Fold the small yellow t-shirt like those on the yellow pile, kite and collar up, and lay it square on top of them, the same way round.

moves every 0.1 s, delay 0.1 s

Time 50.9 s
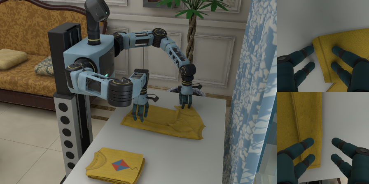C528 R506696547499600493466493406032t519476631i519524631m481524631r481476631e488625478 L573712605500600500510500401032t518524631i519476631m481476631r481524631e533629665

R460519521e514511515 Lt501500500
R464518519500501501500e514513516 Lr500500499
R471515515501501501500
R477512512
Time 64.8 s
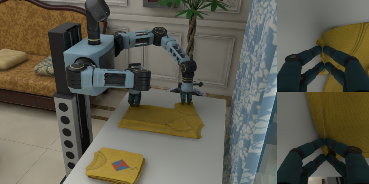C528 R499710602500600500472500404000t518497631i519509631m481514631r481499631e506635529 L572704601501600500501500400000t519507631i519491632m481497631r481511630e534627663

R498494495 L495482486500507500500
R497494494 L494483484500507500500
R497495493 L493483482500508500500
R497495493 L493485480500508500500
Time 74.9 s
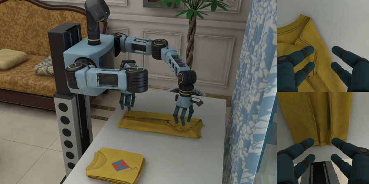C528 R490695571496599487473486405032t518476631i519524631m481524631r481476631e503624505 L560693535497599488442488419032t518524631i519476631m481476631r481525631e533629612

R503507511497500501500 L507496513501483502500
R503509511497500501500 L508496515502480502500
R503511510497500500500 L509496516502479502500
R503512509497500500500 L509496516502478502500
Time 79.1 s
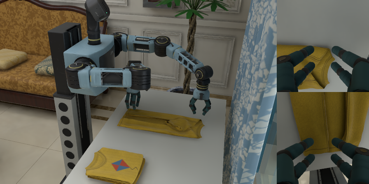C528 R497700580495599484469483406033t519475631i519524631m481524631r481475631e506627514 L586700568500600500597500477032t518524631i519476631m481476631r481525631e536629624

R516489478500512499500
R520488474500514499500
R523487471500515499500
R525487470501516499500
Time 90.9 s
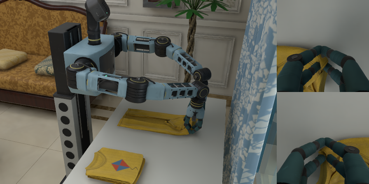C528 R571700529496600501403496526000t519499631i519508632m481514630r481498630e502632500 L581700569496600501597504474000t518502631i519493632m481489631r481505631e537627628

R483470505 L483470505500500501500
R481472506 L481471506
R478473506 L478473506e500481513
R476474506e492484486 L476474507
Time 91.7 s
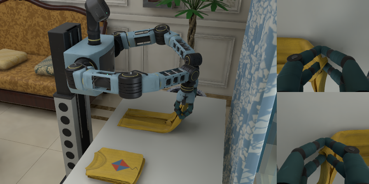C528 R557682533496600501404496526000t519499631i519508632m481514630r481498630e495621488 L567682573496600501596504473000t518502631i519493632m481489631r481505631e536614641

R468482509 L468483509500500502500
R467484509 L467484509
R466486510 L466486510
R465489510 L466488510
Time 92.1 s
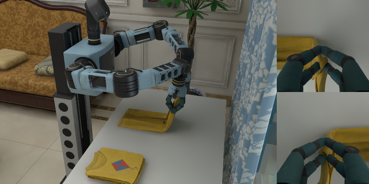C528 R546676536495600501404495527000t519499631i519508632m481514630r481498630e491617484 L557676575495600501596505473000t518502631i519493632m481489631r481505631e535611648

R467491510 L468491510
R470494509 L470494509
R475496507 L474496508
R479497506501500501500 L478497506
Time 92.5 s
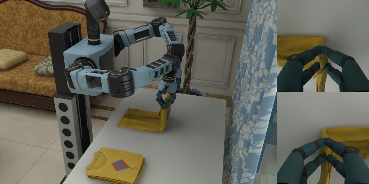C528 R537673539495600501404495527000t519499631i519508632m481514630r481498630e489616481 L547673578495600501596505473000t518502631i519493632m481489631r481505631e533609652

R483498505 L483498505
R486499504 L487499504
hold
hold
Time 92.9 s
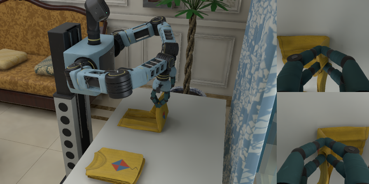C528 R530672540494600502404494527000t519499631i519508632m481514630r481498630e487616479 L541672580494600501596506473000t518502631i519493632m481489631r481505631e533608654

L498499500
hold
hold
hold
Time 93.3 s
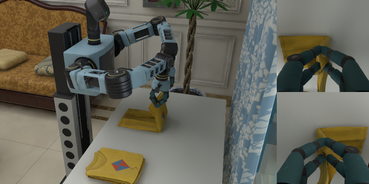C528 R530672541494600502404494527000t519499631i519508632m481514630r481498630e487616479 L540672580494600501596506473000t518502631i519493632m481489631r481505631e533608654

L499500501
hold
hold
hold
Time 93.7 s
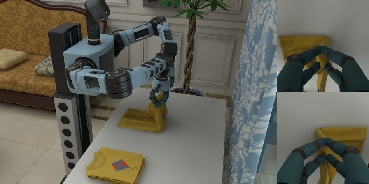C528 R530672541494600502404494527000t519499631i519508632m481514630r481498630e487616479 L540672580494600501596506473000t518502631i519493632m481489631r481505631e533608654

hold
hold
hold
hold
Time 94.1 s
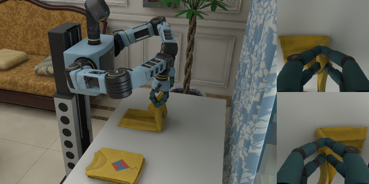C528 R530672541494600502404494527000t519499631i519508632m481514630r481498630e487616479 L540672580494600501596506473000t518502631i519493632m481489631r481505631e533608655

hold
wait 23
R496499501 L496499501
R493499503 L492499502
R488499504 L487499504
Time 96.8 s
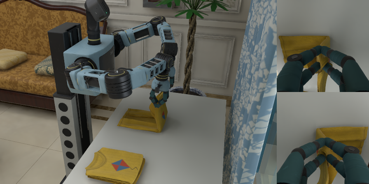C528 R529672541494600502404494527000t519499631i519508632m481514630r481498630e486616478 L540672580494600501596506473000t518502631i519493632m481489631r481505631e532608655

R483500505 L483500505
R479501506 L479501506
R475502507500500501500 L475502507
R471504508 L471504508500500501500e497497506
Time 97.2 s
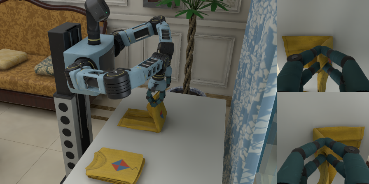C528 R525673542494600502404494527000t519499631i519508632m481514630r481498630e485616477 L535672581494600501596506473000t518502631i519493632m481489631r481505631e532608656

R468506509 L468506509e497497506
R466508509 L467508510e497498505
R466510509e496499497 L466509510501501501500
R467512509 L467512510
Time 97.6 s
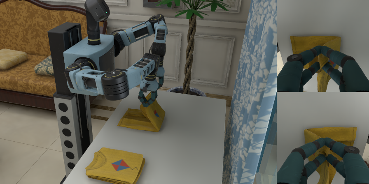C528 R515674545494600502404494527000t519499631i519508632m481514630r481498630e484616476 L525674584494600501596506473000t518502631i519493632m481489631r481505631e531607659

R468514509 L468514509
R470516509 L470516509500500501500
R471517508500500501500 L471518509
R473519508 L473519508
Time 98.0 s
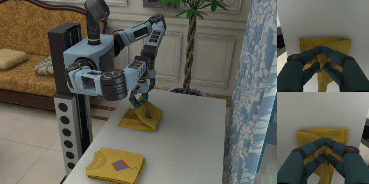C528 R504679548494600502404494527000t519499631i519508632m481514630r481498630e483616475 L514679587494600502596507473000t518502631i519493632m481489631r481505631e531607659

R474520507 L474521507
R476523507501500501500 L477522507
R478524506 L478524506
R481525505 L481525506500501501500
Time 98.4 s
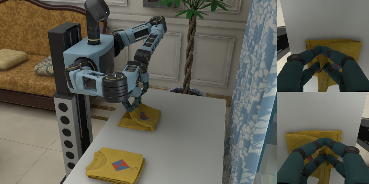C528 R494687550493600502404493527000t519499631i519508632m481514630r481498630e485620476 L505687590493600502596507473000t518502631i519493632m481489631r481505631e532610657

R483525505 L483526505
R485526504 L486526504
R487527504 L487527504e505510488
R491526502e505512504 L490525503
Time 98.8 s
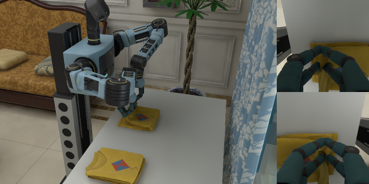C528 R489696552492600502404492527000t519499631i519508632m481514630r481498630e487625477 L499696591492600502596508472000t518502631i519493632m481489631r481505631e534614653

R493523502e505510505 L493523502
R495519501500501501500 L495519501
R496516501 L497517501
R498513500 L498513501500500500500
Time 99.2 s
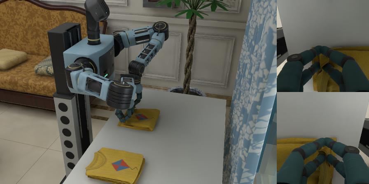C528 R487704553492600502404492527000t519499631i519508632m481514630r481498630e488628478 L497703592492600502596508472000t518502631i519493632m481489631r481505631e536616651

R498510500 L499510501
R499506500
hold
L499501500
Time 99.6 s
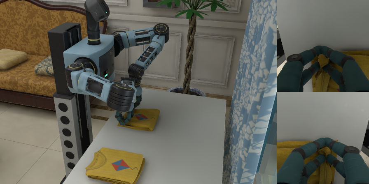C528 R486707553491600502404491528000t519499631i519508632m481514630r481498630e488630479 L497707592492600502596508472000t518502631i519493632m481489631r481505631e536619649

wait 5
L500500500
hold
hold
hold
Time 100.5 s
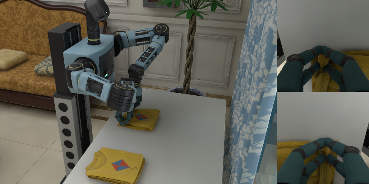C528 R486708553491600502404491528000t519499631i519508632m481514630r481498630e488630479 L497708592492600502596508472000t518502631i519493632m481489631r481505631e536619649

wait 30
R500498500 L500498500
R501495500 L501496500
R502491499 L502492499
R503489499 L503490499
R504489499 L504489499
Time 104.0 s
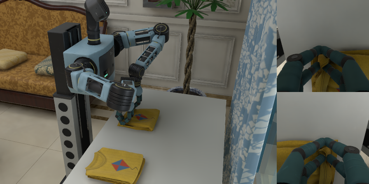C528 R487706552491600502404491528000t519499631i519508632m481514630r481498630e488629478 L497706592492600502596508472000t518502631i519493632m481489631r481505631e536618650

R504490499 L504490499
R504492499 L504492499
R504495499 L504495499
R504498499 L504498499
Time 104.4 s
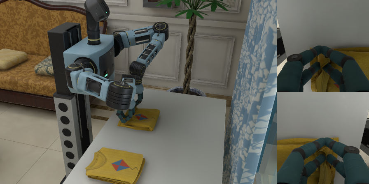C528 R488703552491600502404491528000t519499631i519508632m481514630r481498630e487627478 L499703591492600502596508472000t518502631i519493632m481489631r481505631e535616652

R504501498 L504501499
R504504498 L504504498
R504507499 L504507499
R503510499 L503509499
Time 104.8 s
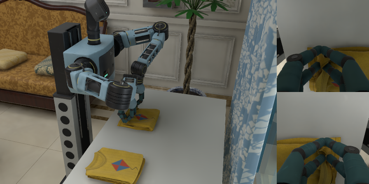C528 R490703551491600502404491528000t519499631i519508632m481514630r481498630e487627477 L501703591492600502596508472000t518502631i519493632m481489631r481505631e535616652

R501511500 L501511500
R499510500 L499510500
R499508500 L499508500
L499505500
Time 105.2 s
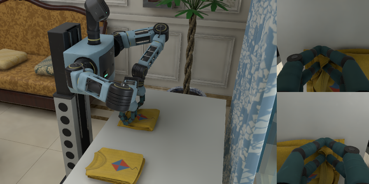C528 R491707551491600502404491528000t519499631i519508632m481514630r481498630e488630478 L501707591492600502596508472000t518502631i519493632m481489631r481505631e536619651

hold
hold
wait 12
R498500501 L498500501
R496500501 L496500501
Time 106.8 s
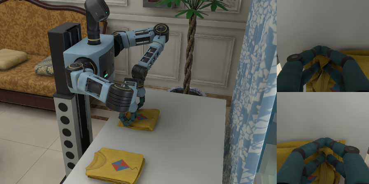C528 R491707551491600502404491528000t519499631i519508632m481514630r481498630e488630478 L501708590492600502596508472000t518502631i519493632m481489631r481505631e536619651

R494500502 L494500502
R493500502 L493500502
R492500502 L492500503
R492500502 L492500503
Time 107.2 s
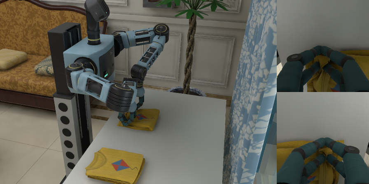C528 R489708552491600502404491528000t519499631i519508632m481514630r481498630e488630478 L500708591492600502596508472000t518502631i519493632m481489631r481505631e536619650

R492500502 L493500502
R494500502 L494500502
R496500501
hold
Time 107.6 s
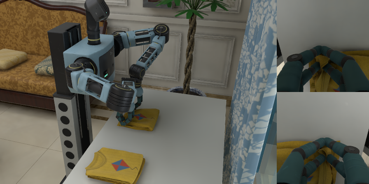C528 R487708552491600502404491528000t519499631i519508632m481514630r481498630e488630478 L498708592492600502596508472000t518502631i519493632m481489631r481505631e536619650

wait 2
Lr500460465
Rt500520485i500465473m500468480r500528477 Lt501479486i500534474m500534477r500468476
Rt500499496i500489491m500487494r500505494 Lt500500496i500510491m500512493r500492493
R498500501t500482500i500510498m500505500r500484500 Lt500517499i500489498m500492499r500513499
Rt500481500i500515499m500509501r500480501 Lt500519500i500485499m500488500r500518500
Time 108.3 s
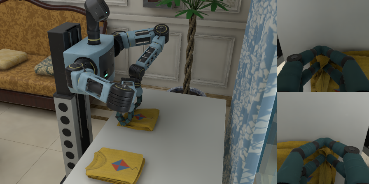C528 R487708552491600502404491528000t519497630i519507631m481514630r481497630e488630478 L498708592492600502596508472000t518503631i519493632m481489631r481505631e536619650

Ri500515501m500511502r500479501 Lm500486501r500519501
R499500500t500492501m500508502r500486501 Li500490501m500491501r500516501
Rm500503501r500495501 Lm500497500r500512500
Rr500500501
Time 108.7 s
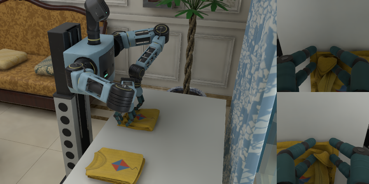C528 R487708552491600502404491528026t519478631i519521631m481522631r481476630e488631478 L498708592492600502596508472026t518522631i519479631m481477631r481524631e536619650

Rm500499500 L498500500m500501500r500504500
Rr500502500 Lr500501500
R498500501 L497500500r500499501
R497500501 Lr500497501
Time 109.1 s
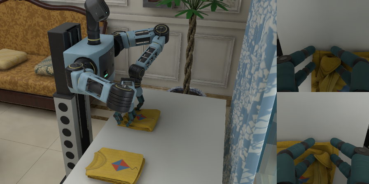C528 R487708552491600502404491528028t519478631i519522631m481522631r481477631e488631478 L497708592492600502596508472027t518522631i519478631m481478631r481529630e536620650

L498500501r500496501
R497500501 L498500501r500496500
L498500501r500496500
R497500501 L497500501r500496500
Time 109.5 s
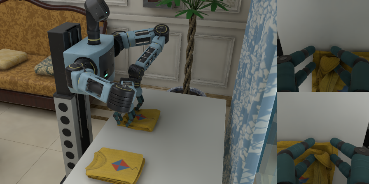C528 R486708553491600502404491528028t519478631i519522631m481522631r481478631e488631479 L497708592492600502596508472027t518522631i519478631m481478631r481525631e536620649

hold
R497500500 Lr500497500
L498500500
R498500500
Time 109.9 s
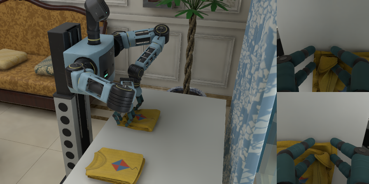C528 R485708553491600502404491528028t519478631i519522631m481522631r481478631e488631479 L496708592492600502596508472027t518522631i519478631m481478631r481522631e536620649

hold
L499500501
R499500501 Lr500501500
hold
hold
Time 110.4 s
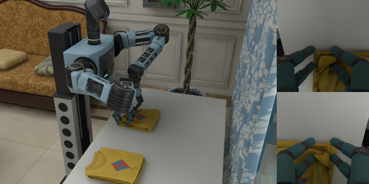C528 R485708553491600502404491528028t519478631i519522631m481522631r481478631e488631479 L496708592492600502596508472027t518522631i519478631m481478631r481521631e536620649

Rr500501500
R498500500 L499500500
R497500501 L498500500500500501500r500501500
R496499501501500502500e500497500 L496500501501500502500
R494499502501500503500 L494499502501500503500
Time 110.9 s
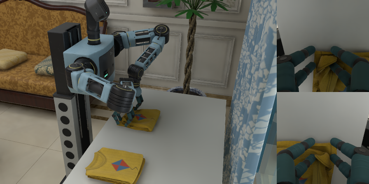C528 R485708553491600502404491528028t519478631i519522631m481522631r481478631e489631479 L496708592491600502596509472027t518522631i519478631m481478631r481522631e536620649

R493499502501500504500 L492499502501500504500e500499500
R491499503501500505500 L491499502501500505500
R491499503501500505500 L491499503502500505500
R491500503502500505500 L491500503502500505500
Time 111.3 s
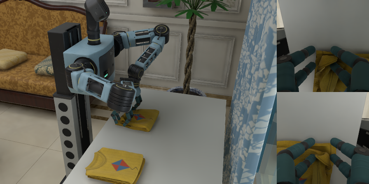C528 R482708554486599504405486528028t519478631i519522631m481522631r481478631e489631479 L493708593487599503595514472027t518522631i519478631m481478631r481523631e536620649

R492500502502500504500 L492500503502500505500
R492500502502500504500 L492500502501500505500r500499500
R492499502501499505500 L492499502501500504500
R491499503501500505500 L491499503501500504500
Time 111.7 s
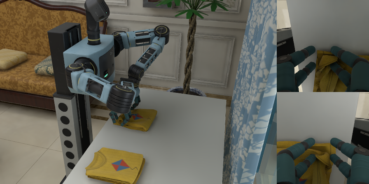C528 R479708554481598506406480527028t519478631i519522631m481522631r481478631e488632478 L490708594480598505594520473027t518522631i519478631m481478631r481522631e537621650

R491499503501500505500 L491499503502500504500
R491499503501500505500 L491499503502500505500
R492499502501500504500 L492500502501500505500
R494500502501500503500 L494500502501500504500
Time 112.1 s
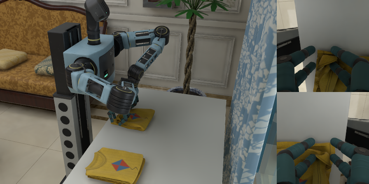C528 R476707555475597507407474527028t519478631i519522631m481522631r481478631e488633478 L488707595475597507593526473027t518522631i519478631m481478631r481522631e537622650

R496500501501500502500 L495500501
R497500501
hold
Rr500499500
